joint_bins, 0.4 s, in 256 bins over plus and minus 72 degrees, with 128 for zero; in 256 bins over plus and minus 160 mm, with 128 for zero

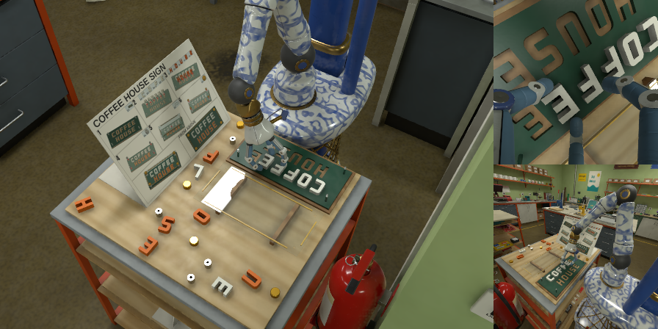R joints 45 13 47 132 22 41 -44, 381 97 51, -1 41 -91, 88 44 19, 65, tips 0 -39 147, 38 22 146, -33 20 147. Torso joints 484. Base. Camera 1211 525 1209, -53 -32 -79, -54 84 1

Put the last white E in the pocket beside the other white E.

123 130 130 116 117 130 119 115 128 128 128 127 127 128 128 128 128 128 128 128 128
